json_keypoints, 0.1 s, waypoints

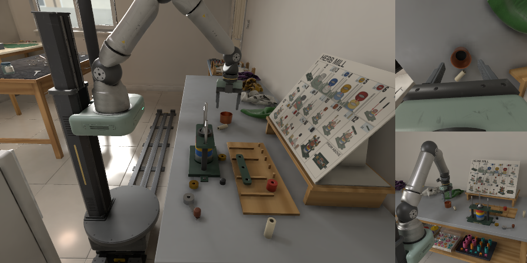R 552 45 880, 0 0 -100, 99 -17 0, 80. Base. Camera 398 -891 1240, 2 88 -47, 100 -1 3
{"arm": {"points": [551.9, 45.3, 999.8, 503.0, 54.0, 879.7, 601.3, 36.9, 879.9]}, "base": [0.0, 0.0, 0.000]}

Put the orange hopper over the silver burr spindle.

{"arm": {"points": [551.9, 45.3, 972.5, 503.0, 54.0, 852.4, 601.3, 36.9, 852.6]}, "base": [0.0, 0.1, 0.000]}
